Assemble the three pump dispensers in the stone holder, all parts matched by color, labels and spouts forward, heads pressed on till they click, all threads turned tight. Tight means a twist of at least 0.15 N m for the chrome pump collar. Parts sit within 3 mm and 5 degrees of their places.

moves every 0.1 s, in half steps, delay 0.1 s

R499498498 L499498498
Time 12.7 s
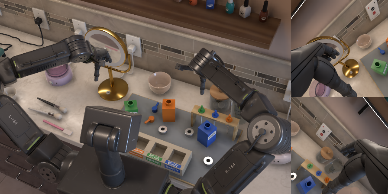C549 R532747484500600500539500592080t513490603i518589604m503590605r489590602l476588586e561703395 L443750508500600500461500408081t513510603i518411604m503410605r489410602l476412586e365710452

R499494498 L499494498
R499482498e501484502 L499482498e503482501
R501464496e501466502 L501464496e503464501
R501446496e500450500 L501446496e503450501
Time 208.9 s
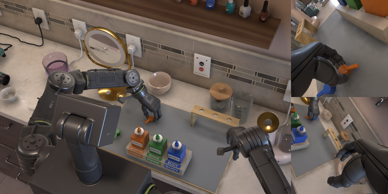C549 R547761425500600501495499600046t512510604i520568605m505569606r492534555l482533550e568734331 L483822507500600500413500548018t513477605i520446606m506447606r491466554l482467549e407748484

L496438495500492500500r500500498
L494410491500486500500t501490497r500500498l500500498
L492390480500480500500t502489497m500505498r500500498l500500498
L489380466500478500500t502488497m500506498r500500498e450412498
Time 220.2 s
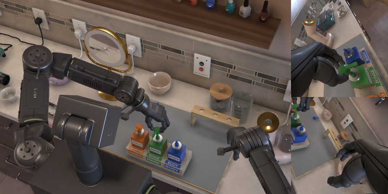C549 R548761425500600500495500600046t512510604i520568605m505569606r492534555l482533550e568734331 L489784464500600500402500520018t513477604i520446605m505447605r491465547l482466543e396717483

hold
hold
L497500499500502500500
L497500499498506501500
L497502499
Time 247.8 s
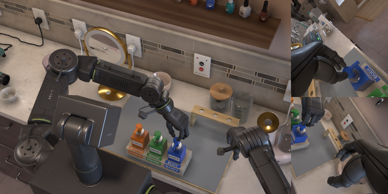C549 R547761425500600501495499600046t512510604i520568605m505569606r492534555l482533550e568734331 L506783455500600500415500553008t513472605i520452606m505450605r492466555l482467550e416723483

Lt500498500i500501500m500501500r500500501l500501500
Lt501488496i499505498m500506498r500500499l500500499
L496502500499500496500t499505502i500497501m501499502r500500501l500500501
L494508502495500493500m500499501e491512504
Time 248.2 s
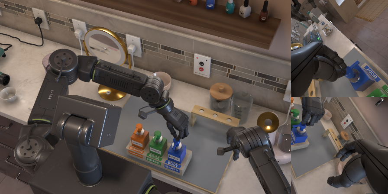C549 R547761425500600501495499600046t512510604i520568605m505569606r492534555l482533550e568734331 L506783455500600500415500553000t513464603i520455605m505454604r492466555l482467550e416723483

L494512502494500491500t500505501
L496514501
L497512499
L497514499
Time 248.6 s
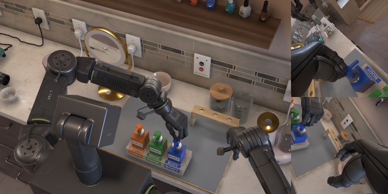C549 R547761425500600501495499600046t512510604i520568605m505569606r492534555l482533550e568734331 L506784455504600497415505553002t512468604i520453606m505453605r492466556l482467550e414725484

L497518499
L497520499
L496524500m501497502
L496526500
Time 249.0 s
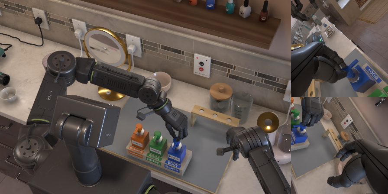C549 R547761425500600501495499600046t512510604i520568605m505569606r492534555l482533550e568734331 L506785455504600498415505552003t512469604i520453605m505454604r492466556l482467550e414725484

L496528500t501499501m501497503
L497524499
Lm500497503
Li501499500m500496502
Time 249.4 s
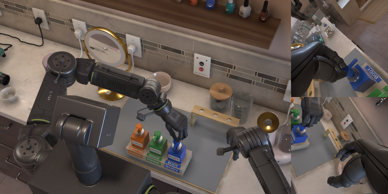C549 R547761425500600501495499600046t512510604i520568605m505569606r492534555l482533550e568734331 L506786455505600498415505552003t512469605i520453605m506454605r492466556l482467550e414726484

hold
Lm500495502
hold
L497510497t503499499
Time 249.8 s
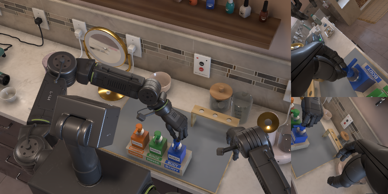C549 R547761425500600501495499600046t512510604i520568605m505569606r492534555l482533550e568734331 L506786455505600498415505552002t511469605i520454605m505454605r492466556l482467550e414726484

L497500497m500495502
L497498497
hold
Lt500501500i500499500m501495502
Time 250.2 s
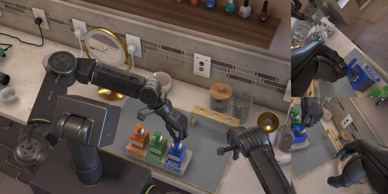C549 R548761425500600500495500600046t512510604i520568605m505569606r492534555l482533550e568734331 L506786455504600497415505552003t514468604i520453605m505452605r492466556l482467550e414726484

Lt499501500i499500500
Lm501497501
Lt499503500i500498500m500496501
L497494499t499508500i500492500m500490500
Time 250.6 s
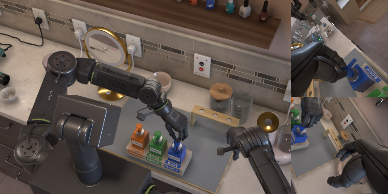C549 R547761425500600501495499600046t512510604i520568605m505569606r492534555l482533550e568734331 L506785455504600497415505553005t513469604i520452605m506450606r492466556l482467550e414726484

L497488499t499513500i500487500m500483499
L497488499t500514500i500487500m499484499
Li500491500m499494499
L497496499m500501500
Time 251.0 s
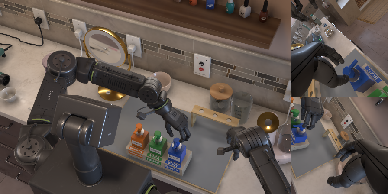C549 R548761425500600501495499600046t512510604i520568605m505569606r492534555l482533550e568734331 L506784455504600497415504553033t513482604i520439605m505433605r492466556l482467550e414725484

hold
hold
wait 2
L497506499503500501500
L497514499503500503500
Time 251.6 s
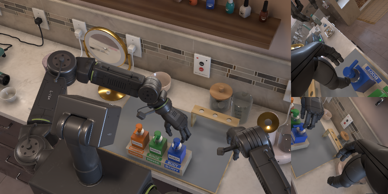C549 R547761425500600501495499600046t512510604i520568605m505569606r492534555l482533550e568734331 L506784455504600497415504553036t513485604i520436605m506436606r492466556l482467550e414725484

L499518498503500503500
L499520496504500505500
L499518498e514496497
L499514498
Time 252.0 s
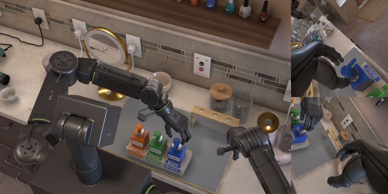C549 R547761425500600501495499600046t512510604i520568605m505569606r492534555l482533550e568734331 L506787455502600499415502553036t513485604i520436605m506436606r492466556l482467550e416725483

hold
hold
hold
Lt500498501i500503500m500503500
Lt500495501i500505500m500506500
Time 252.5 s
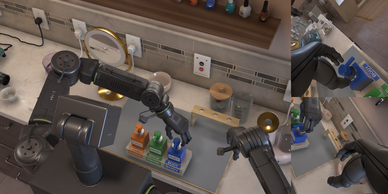C549 R547761425500600501495499600046t512510604i520568605m505569606r492534555l482533550e568734331 L506789455501600500415500553036t513485604i520436605m506436606r492466556l482467550e417725483

Lt500495500i500505500
Lt500494500i500505500m500506500
Lt500494500i500505500m500506500
Li500505500m500506500
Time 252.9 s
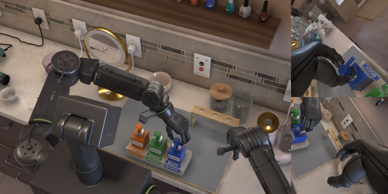C549 R548761425500600501495499600046t512510604i520568605m505569606r492534555l482533550e568734331 L506789455501600500415500553024t513479605i520443605m506443606r492466556l482467550e417725483

Lt500495500i500505500m500506500
Lt500498499i500501500m500502499
Lt500489497i499503499m499504498r500500499l501500499
Lt501481494i499507497m499507496r500500497l501500498
Lt502477492i499510496m499510495
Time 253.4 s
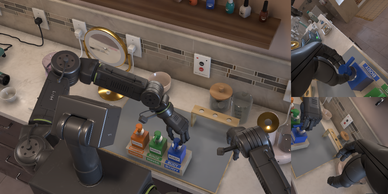C549 R547761425500600501495499600046t512510604i520568605m505569606r492534555l482533550e568734331 L506789455501600500415500553019t513477605i520446606m505447606r492466555l482467550e417725483

L496498500500508500500l501500498
L496498500500518500500i498510497m500510496r499500498l500500498
L497498499500526500500r499500498l500500498
L497498497500526500500i498511497r500500498l500500498
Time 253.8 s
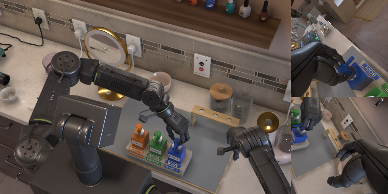C549 R547761425500600501495499600046t512510604i520568605m505569606r492534555l482533550e568734331 L506789455500600500417500556016t513475604i520446605m505447605r492466553l483467548e417726483

L497498497500518500500
Lt500480493r500500498l500500498
hold
hold
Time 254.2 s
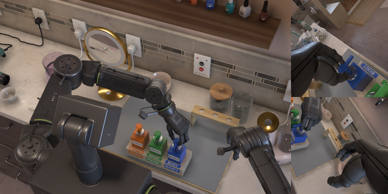C549 R548761425500600500495499600046t512510604i520568605m505569606r492534555l482533550e568734331 L506789455500600500425500566016t515475604i520445605m505448605r492466550l482467546e418729483

L498500501496506501500t498479492r500499498l500499498
L498500501491510504500
L499500503487514505500
L499500503486514503500
